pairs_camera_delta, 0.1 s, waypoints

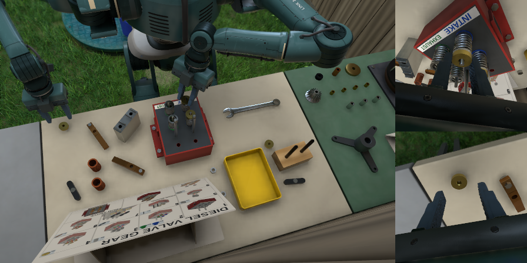R -444 -47 907, -1 57 82, 96 -21 16, 52. L -36 -101 866, -24 67 71, 83 52 -20, 28. Base. Camera 881, 5 -43 -90

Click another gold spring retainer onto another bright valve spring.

R: position x=+0 y=+1 z=+0 rotation rx=-0.1 ry=-0.1 rz=-0.3 | L: position x=-1 y=+6 z=+15 rotation rx=+0.4 ry=+0.2 rz=+0.0 grip=-11 | base forward=-1 left=+0 turn_left=+0.0
